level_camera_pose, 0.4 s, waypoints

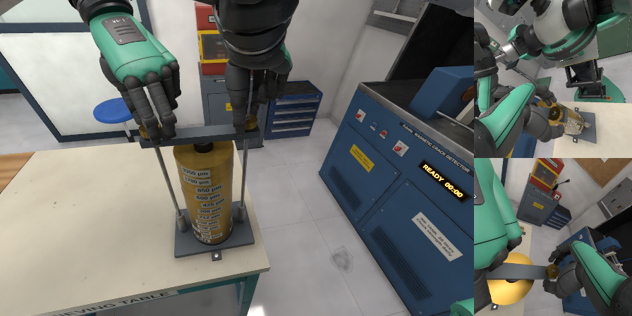R 16 170 276, -1 100 0, 26 0 97, 38, tips 15 21 124, 24 73 125, 6 74 125, -10 40 62, -22 40 56. L -128 169 249, 0 100 0, -71 0 71, 49, tips 15 -14 124, 23 -79 125, 6 -78 125, -10 -40 64, -21 -39 57. Base. Camera 1309, 1 68 73, 100 -2 0
R504542319499600500526500597038t500500500i500500500m500500500r500500500l500500500 L468542312500600500429500571049t500500500i500500500m500500500r500500500l500500500 B500500500

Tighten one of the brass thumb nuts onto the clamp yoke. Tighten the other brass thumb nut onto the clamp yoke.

R504542319499600500526500597037m500498499r500500503l500500503 L468542312500600500429500571048t500499500m500499500r500500502l500500502
